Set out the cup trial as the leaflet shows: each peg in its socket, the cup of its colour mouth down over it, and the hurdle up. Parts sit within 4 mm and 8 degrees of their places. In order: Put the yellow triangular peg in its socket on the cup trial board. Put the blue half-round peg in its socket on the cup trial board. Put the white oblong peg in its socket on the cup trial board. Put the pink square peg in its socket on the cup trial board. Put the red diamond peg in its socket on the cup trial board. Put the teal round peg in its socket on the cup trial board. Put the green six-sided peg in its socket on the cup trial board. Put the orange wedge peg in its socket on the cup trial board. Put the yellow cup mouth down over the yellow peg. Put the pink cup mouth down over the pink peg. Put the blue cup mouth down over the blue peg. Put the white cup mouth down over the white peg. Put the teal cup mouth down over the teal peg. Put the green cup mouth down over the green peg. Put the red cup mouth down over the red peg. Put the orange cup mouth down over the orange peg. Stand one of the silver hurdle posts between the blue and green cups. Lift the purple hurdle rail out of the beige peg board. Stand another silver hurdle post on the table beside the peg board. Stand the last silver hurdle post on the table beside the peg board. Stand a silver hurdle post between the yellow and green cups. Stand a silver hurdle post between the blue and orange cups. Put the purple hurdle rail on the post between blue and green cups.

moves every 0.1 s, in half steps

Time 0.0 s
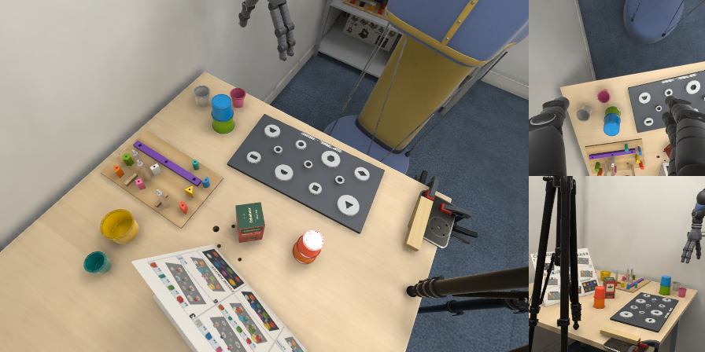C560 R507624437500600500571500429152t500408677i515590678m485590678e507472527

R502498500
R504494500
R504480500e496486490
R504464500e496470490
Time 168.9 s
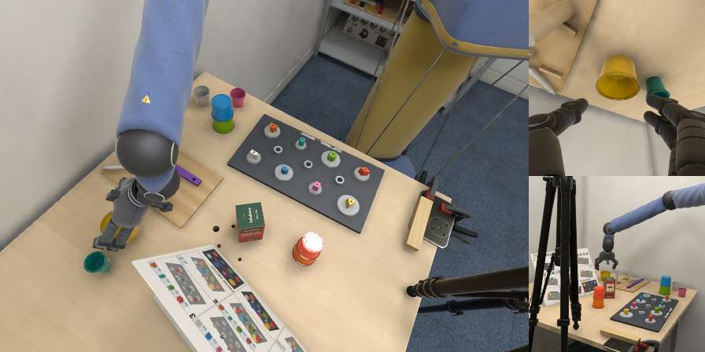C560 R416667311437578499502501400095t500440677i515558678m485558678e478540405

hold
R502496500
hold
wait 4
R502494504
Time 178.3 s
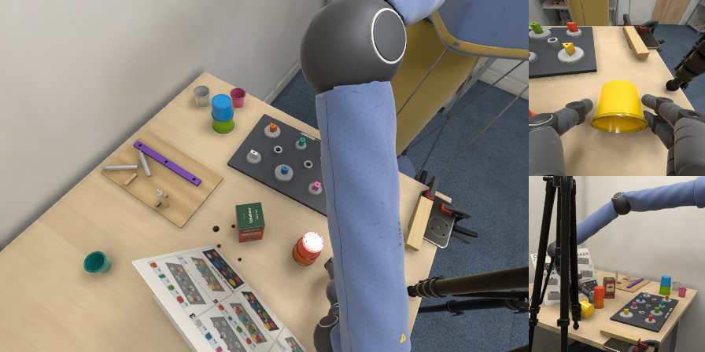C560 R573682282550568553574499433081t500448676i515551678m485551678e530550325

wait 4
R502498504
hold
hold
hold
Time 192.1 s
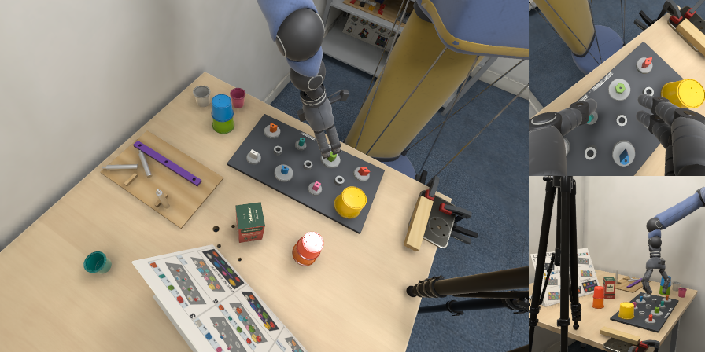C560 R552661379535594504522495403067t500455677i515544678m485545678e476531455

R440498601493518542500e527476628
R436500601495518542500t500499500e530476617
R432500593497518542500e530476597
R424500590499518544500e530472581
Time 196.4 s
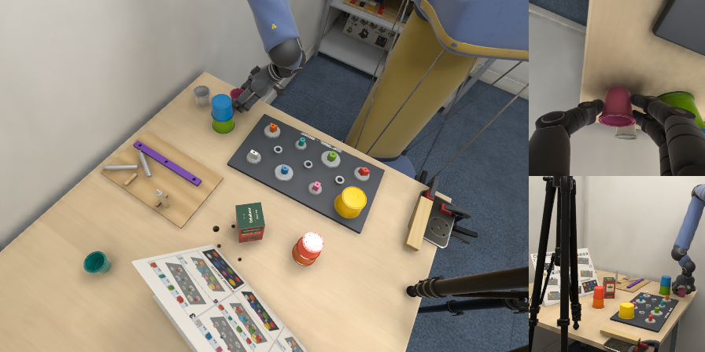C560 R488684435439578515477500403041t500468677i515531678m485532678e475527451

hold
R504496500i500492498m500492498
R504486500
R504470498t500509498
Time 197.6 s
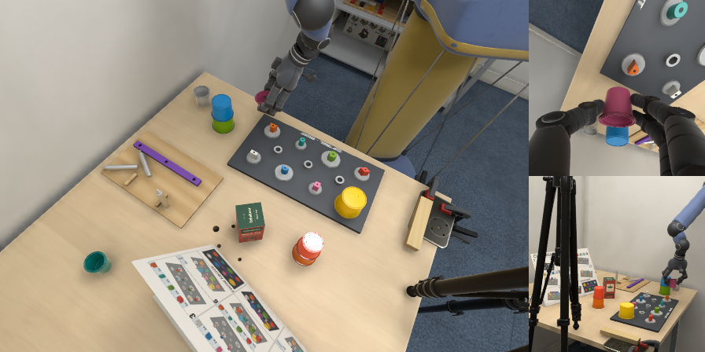C560 R513661408462593501499500400040t500469676i515530678m485531678e478516466

R584494402499478470500
R582496400501478470500e491534468
R578498398501478468500
R574498397503478468500
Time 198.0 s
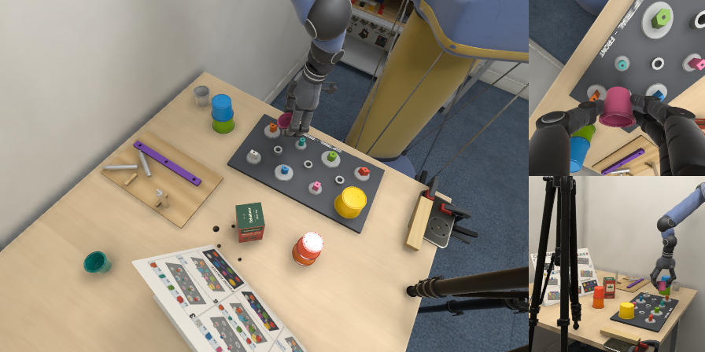C560 R530661386484599498516500401039t500469676i515530678m485531678e476524456

R570496393505478470500
R568498391505478470500
R566498389505478468500
R562498389507478470500
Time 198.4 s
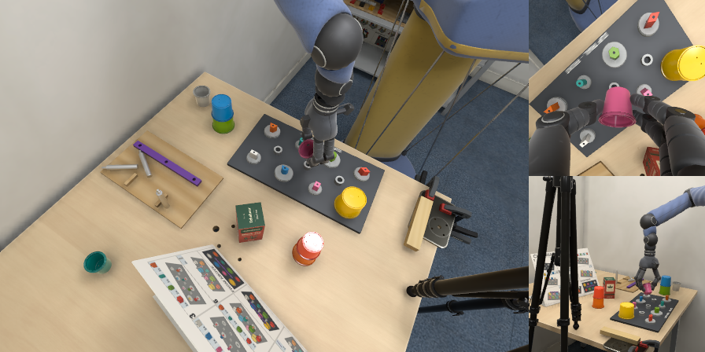C560 R545661362507600502532500405039t500469676i515530678m485531678e474534437

R556498387509478470500e502536398
R552498387509478472500
R550496383511478472500
R548498385513478474500
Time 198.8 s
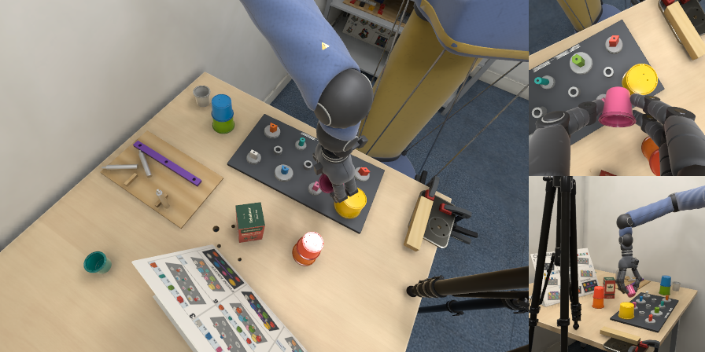C560 R557661336527595515548500412039t500469676i515530678m485531678e477543411

R542496383512480476500
R538500387514480478500e541534371
R536500391514480478500e551532365
R532502399512482482500e556526375
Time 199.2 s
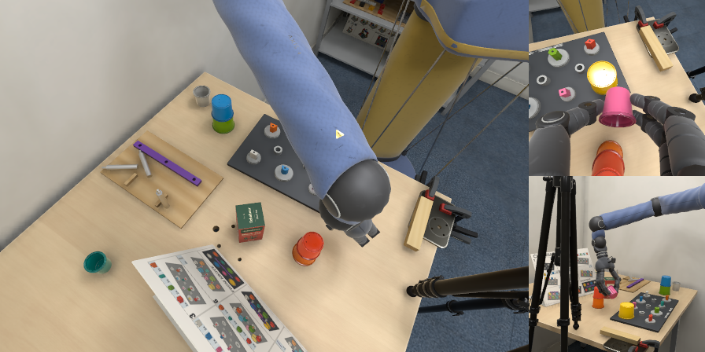C560 R565661311540587530561499421039t500469676i515530678m485531678e486551382

R528510413512486486500e562508373
R526514419512486486500e568484373
R523522424510486488500e576478374
R521532430510488490500e587484370
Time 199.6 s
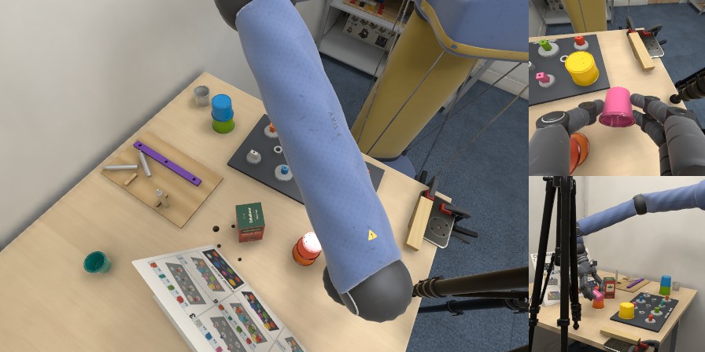C560 R570666293546578543570499428039t500469676i515530678m485531678e501549354

R519546440510490492500e596488380
R515556450506492494500e598492388
R509556468502494498500e578504418
R506550486500496500500e553520449
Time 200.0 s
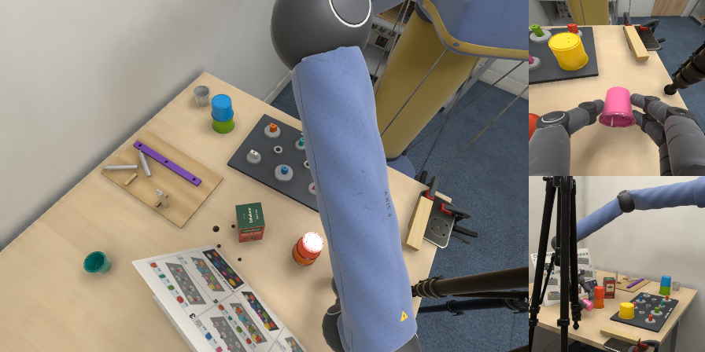C560 R573678284547573550574499432039t500469676i515530678m485531678e520547332

R502538500e528528475
R500520504e514520488
R500508504e510512490
Re508508492
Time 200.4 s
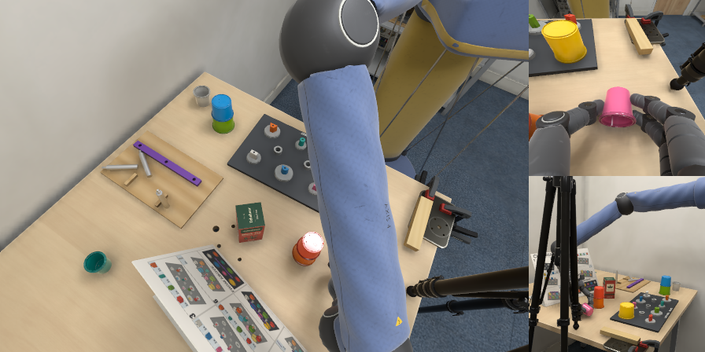C560 R573683284547573550574499433039t500469676i515530678m485531678e524550330

hold
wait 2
R502496502500500500500
hold
R502500502
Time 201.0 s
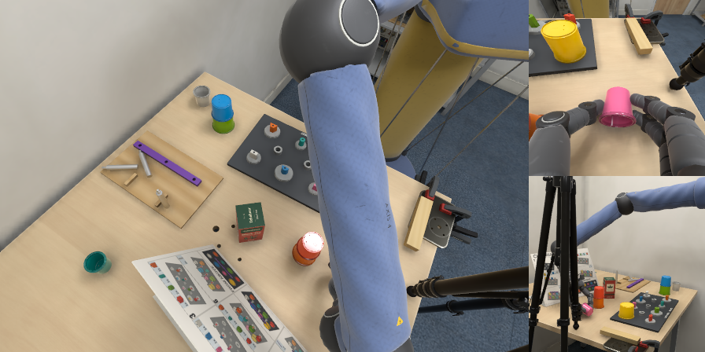C560 R573683283546573550574499433039t500469676i515530678m485531678e523550330

R502502504
R504506504
R502508502
R502508502
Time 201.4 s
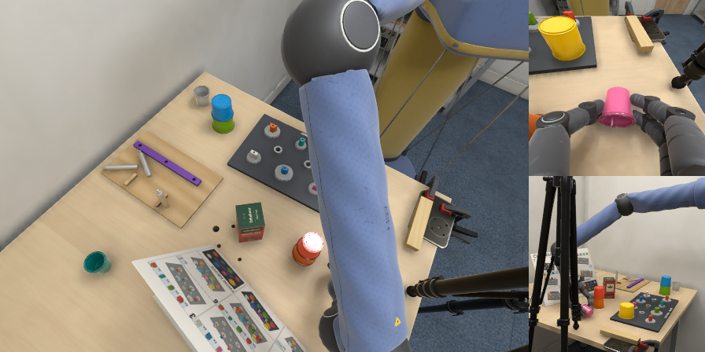C560 R573685283547573550574499433039t500469676i515530678m485531678e524551329

R502508502
R502506502
R502494504
hold
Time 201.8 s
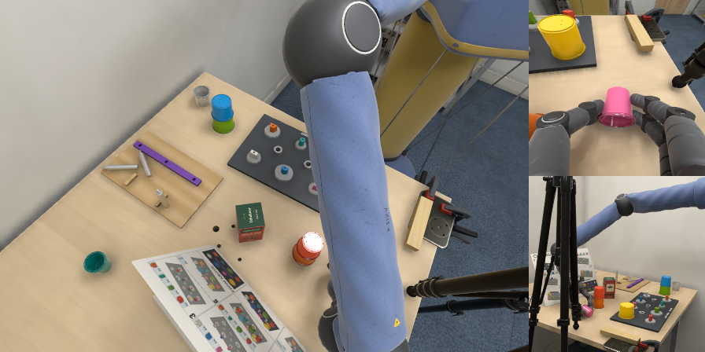C560 R573685283547573550574499433039t500469676i515530678m485531678e525552329

hold
hold
hold
hold
R502496502t500506498i500495499m500496499
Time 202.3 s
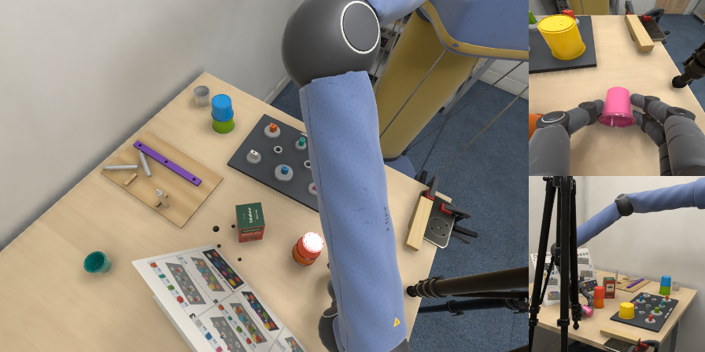C560 R573685283547573550574499433039t500469676i515530678m485531678e524552329

R502494502t500501500i500499500m500499500
Rt500499500i500501500m500501500
Rt500498500i500502500m500502500
Rt500497500i500504500m500504500
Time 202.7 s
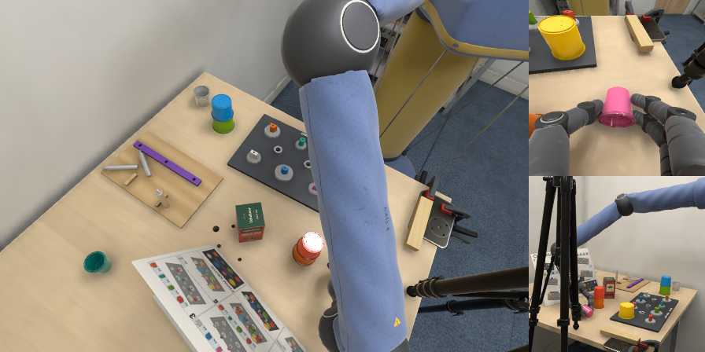C560 R573685283546573550574499433044t500466677i515532678m485533678e524552329

Rt500494500i500505500m500505500
Rt500494500i500506500m500505500
hold
hold
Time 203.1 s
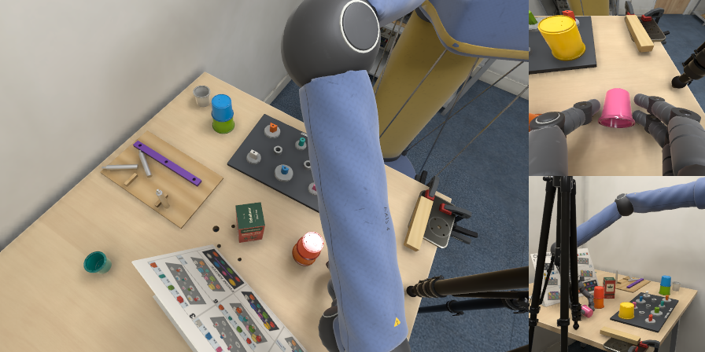C560 R573685283546573550574499433056t500460677i515538678m485538678e524552329

hold
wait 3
R500496506
hold
hold
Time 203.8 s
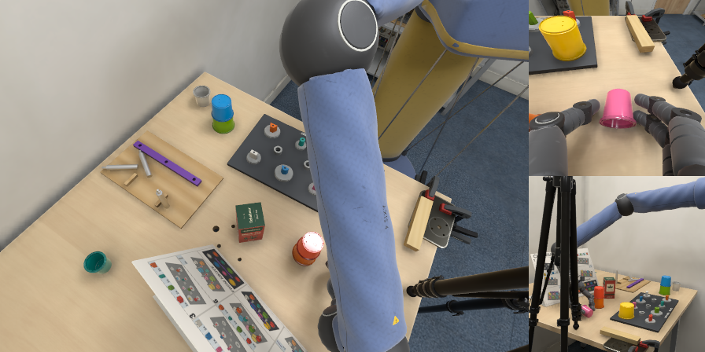C560 R573685284547573550574499433056t500460677i515538678m485538678e524552330

hold
R504496504492500508500t500497500i500503500m500503500
R504496506484500516500
R504492510474500523500t500497500m500503500
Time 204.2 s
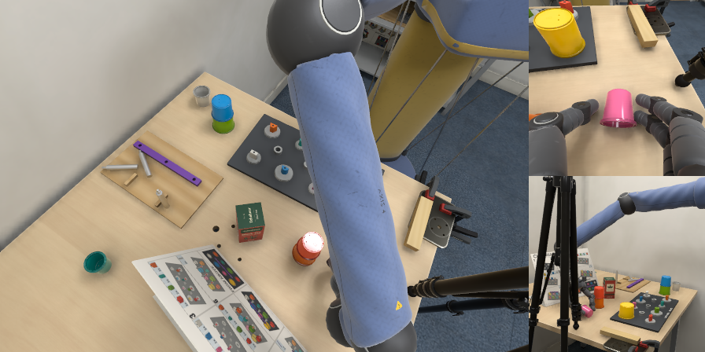C560 R573685284540581544574500433060t500458677i515541678m485540678e519550333

R506490510469500529500
R508490508465502531500
R510494508463502533500
R510494508463500533500e473478529
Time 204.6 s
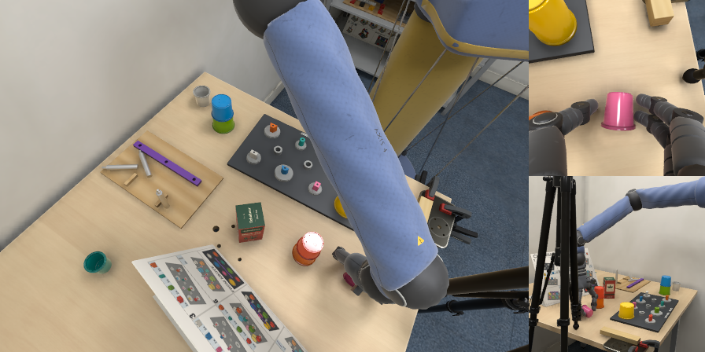C560 R574685285519596520574500432062t500457677i515541678m485541678e508544344

R508494508465500533500e484480516
R506496508465500533500
R508496508465500533500
R508498510465500533500
